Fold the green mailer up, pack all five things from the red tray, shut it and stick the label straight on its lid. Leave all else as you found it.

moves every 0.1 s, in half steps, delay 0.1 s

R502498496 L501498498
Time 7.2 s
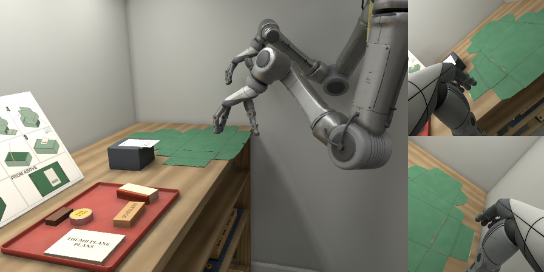C515 R539538610500600500409500541103t509490633i525612635m507613635r489613631e633538596 L524564507500600500591500459103t509510633i525388635m507387635r489387631e585557430

B499505499
B495517495
B491533491
B489544488
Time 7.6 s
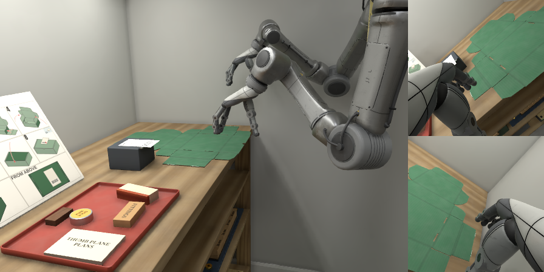C515 R540539608500600499409501542103t509490633i525612635m507613635r489613631e633538592 L524564505500600499591500458103t509510633i525388635m507387635r489387631e584557428

B488548487
R498496495 B488545488
L502500505 B491535491
B495519495
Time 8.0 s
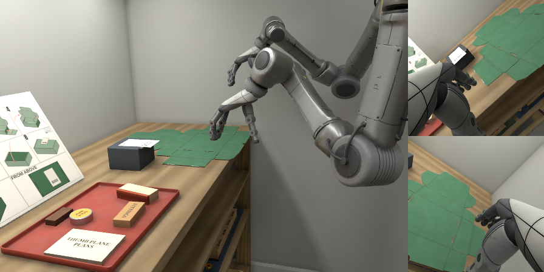C515 R540537588500600500411500545103t509490633i525612635m507613635r489613631e634538573 L521564486500600500589500455103t509510633i525388635m507387635r489387631e579557410

hold
hold
hold
hold
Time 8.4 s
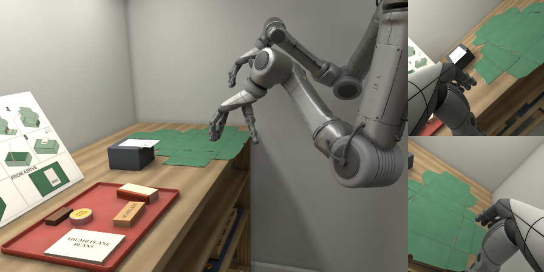C515 R541539589500600499411501546103t509490633i525612635m507613635r489613631e634538569 L521564487500600500589500454103t509510633i525388635m507387635r489387631e577557406

hold
hold
hold
hold
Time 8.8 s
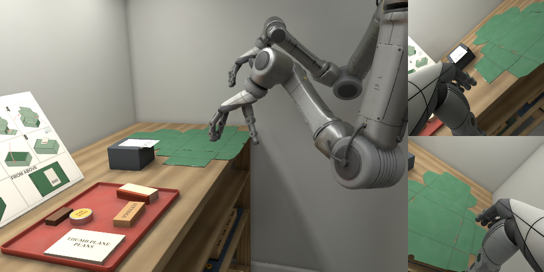C515 R540538587500600500411500546103t509490633i525612635m507613635r489613631e634538568 L521564485500600500589500455103t509510633i525388635m507387635r489387631e577557406

hold
R502502496
R501506494e497510501 L500496496e495510506
R500514496e496518500 Le490518511
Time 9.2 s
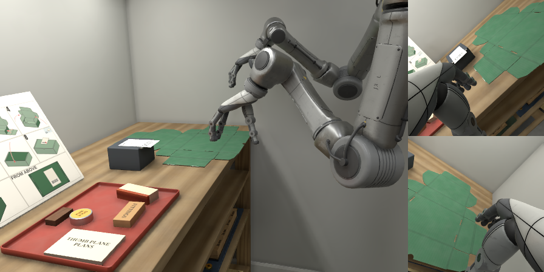C515 R541539588500600500411500546103t509490633i525612635m507613635r489613631e634538568 L521564486500600500589500454103t509510633i525388635m507387635r489387631e577557406

R501520498e497524501 Le487524514
R501526498e497528501 Le485526517
R501532498e497534501 Le483530521
R501534498e497536501 Le482534522
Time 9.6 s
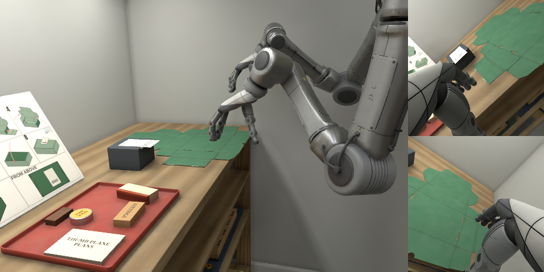C515 R540545588500600500411500546103t509490633i525612635m507613635r489613631e634543569 L521564486500600500589500454103t509510633i525388635m507387635r489387631e575562408

R502536496e497540501 Le481534526
R502538496e497542501 Le480536528
R501540498e497542501 Le479534530
R501538498e497540501 Le477532529
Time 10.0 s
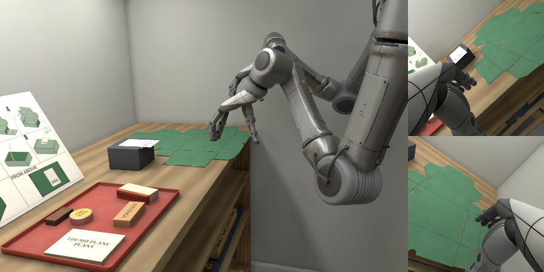C515 R541553588500600500411500546103t509490633i525612635m507613635r489613631e634552568 L521564486500600500589500454103t509510633i525388635m507387635r489387631e572569413

R502536496e497538501 Le478530527
R502532496e497536501 Le478528527
R501528498e497530501 Le481524524
R501524498e497526501 L501500498e486518520
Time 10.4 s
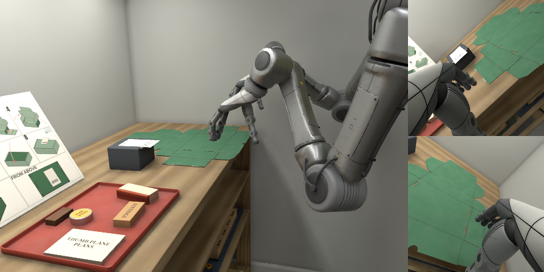C515 R541561588500600500411500546103t509490633i525612635m507613635r489613631e634560569 L521564486500600500589500455103t509510633i525388635m507387635r489387631e568576419

R502518496e498520499 Le488514514
R500512496e498514499 Le496510513
L502500496
hold
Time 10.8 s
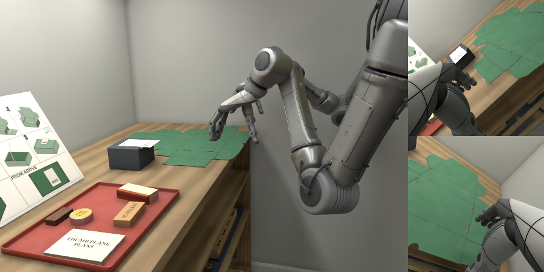C515 R540565587500600500411500546103t509490633i525612635m507613635r489613631e634565569 L521564486500600500589500454103t509510633i525388635m507387635r489387631e566579423

hold
hold
R488504514504498497500 L485506517497492501500
R473512532506496496500 L468512538494484499500
R458518549510494494500 L452520561489474499500
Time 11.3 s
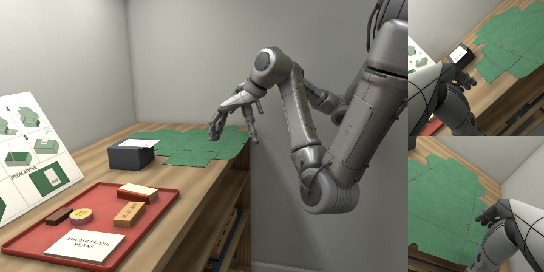C515 R540565589501600501411501545103t509490633i525612635m507613635r489613631e633564569 L520565487500600499590500456103t509510633i525388635m507387635r489387631e565579424

R448522561512492493500 L440526577487468498500e447464563
R438524572515492492500 L430528588485464499500e425450566
R433526578515490492500 L426530593485460499500e419434574
R430526579515490492500 L424532596484460501500e416418577
